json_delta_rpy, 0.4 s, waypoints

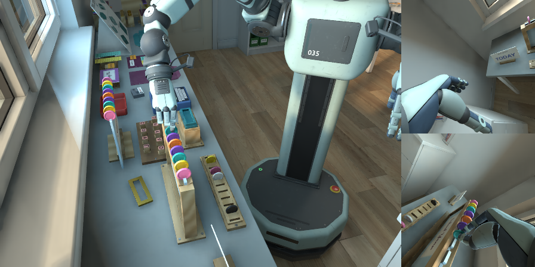R 573 -312 952, 6 4 -100, 83 56 7, 0, tips 13 32 104, 14 45 106, 6 38 54, -8 35 49. L 545 137 1072, 0 0 -100, -100 0 0, 81, tips 13 10 103, 18 -89 104, 3 -89 105, -11 -90 102. Base. Camera 1090 1 1395, -72 -33 -62, -39 92 -3

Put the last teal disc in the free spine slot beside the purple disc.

{"right": {"position": {"x": 0.1, "y": 0.3, "z": -2.3}, "thumb": {"thumb_x": 1.0, "thumb_y": 6.0, "thumb_z": -2.0}, "index": {"index_x": 1.0, "index_y": -6.0, "index_z": -2.0}, "middle": {"middle_x": 0.0, "middle_y": 0.0, "middle_z": -0.1}, "ring": {"ring_x": 0.0, "ring_y": -0.5, "ring_z": 0.2}}, "left": {"position": {"x": 0.1, "y": -0.2, "z": -0.1}, "rotation": {"roll": 0.0, "pitch": 0.1, "yaw": 0.0}}}
